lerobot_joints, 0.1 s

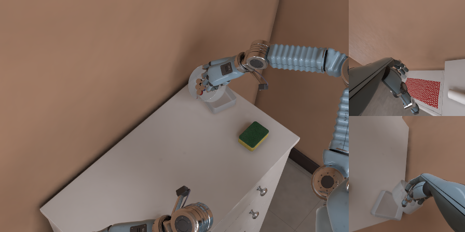R joints 61 134 -80 100 112 -40 -36, 312 -646 155, -30 -45 -84, 94 2 -35, 2, tips 17 76 125, 25 95 127, 6 94 126, -11 91 122, -28 97 106. L joints 104 38 -50 81 57 -97 58, 620 -4 348, 0 0 -100, -100 0 0, 108, tips 16 -23 126, 25 -155 127, 6 -155 127, -11 -156 122, -28 -156 103. Torso joints 425. Camera 526 441 1526, -3 -57 -82, -100 3 2
{"right_j1.pos": 61.1, "right_j2.pos": 134.2, "right_j3.pos": -79.9, "right_j4.pos": 99.6, "right_j5.pos": 111.9, "right_j6.pos": -40.0, "right_j7.pos": -35.7, "right_grip.pos": 2, "right_thumb_x.pos": 16.6, "right_thumb_y.pos": 75.6, "right_thumb_z.pos": 124.9, "right_index_x.pos": 24.7, "right_index_y.pos": 94.6, "right_index_z.pos": 126.8, "right_middle_x.pos": 6.3, "right_middle_y.pos": 94.4, "right_middle_z.pos": 126.4, "right_ring_x.pos": -11.1, "right_ring_y.pos": 91.5, "right_ring_z.pos": 122.2, "right_little_x.pos": -27.6, "right_little_y.pos": 97.1, "right_little_z.pos": 105.8, "left_j1.pos": 103.8, "left_j2.pos": 37.5, "left_j3.pos": -49.7, "left_j4.pos": 81.3, "left_j5.pos": 56.8, "left_j6.pos": -96.7, "left_j7.pos": 57.5, "left_grip.pos": 100, "left_thumb_x.pos": 16.1, "left_thumb_y.pos": -22.9, "left_thumb_z.pos": 126.3, "left_index_x.pos": 24.9, "left_index_y.pos": -155.2, "left_index_z.pos": 127.3, "left_middle_x.pos": 6.5, "left_middle_y.pos": -155.1, "left_middle_z.pos": 127.3, "left_ring_x.pos": -11.3, "left_ring_y.pos": -155.9, "left_ring_z.pos": 122.4, "left_little_x.pos": -27.9, "left_little_y.pos": -155.7, "left_little_z.pos": 103.1, "t1.pos": 424.6}

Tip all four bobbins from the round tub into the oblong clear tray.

{"right_j1.pos": 58.8, "right_j2.pos": 135.1, "right_j3.pos": -79.2, "right_j4.pos": 99.2, "right_j5.pos": 108.4, "right_j6.pos": -41.4, "right_j7.pos": -35.7, "right_grip.pos": 0, "right_thumb_x.pos": 16.4, "right_thumb_y.pos": 81.3, "right_thumb_z.pos": 123.5, "right_index_x.pos": 23.7, "right_index_y.pos": 89.8, "right_index_z.pos": 125.5, "right_middle_x.pos": 6.3, "right_middle_y.pos": 94.6, "right_middle_z.pos": 126.2, "right_ring_x.pos": -11.1, "right_ring_y.pos": 90.0, "right_ring_z.pos": 121.6, "right_little_x.pos": -27.8, "right_little_y.pos": 96.4, "right_little_z.pos": 106.4, "left_j1.pos": 103.8, "left_j2.pos": 37.6, "left_j3.pos": -49.7, "left_j4.pos": 81.4, "left_j5.pos": 56.8, "left_j6.pos": -96.7, "left_j7.pos": 57.5, "left_grip.pos": 100, "left_thumb_x.pos": 16.1, "left_thumb_y.pos": -22.9, "left_thumb_z.pos": 126.3, "left_index_x.pos": 24.9, "left_index_y.pos": -155.2, "left_index_z.pos": 127.3, "left_middle_x.pos": 6.5, "left_middle_y.pos": -155.1, "left_middle_z.pos": 127.3, "left_ring_x.pos": -11.3, "left_ring_y.pos": -155.9, "left_ring_z.pos": 122.4, "left_little_x.pos": -27.9, "left_little_y.pos": -155.7, "left_little_z.pos": 103.1, "t1.pos": 424.6}
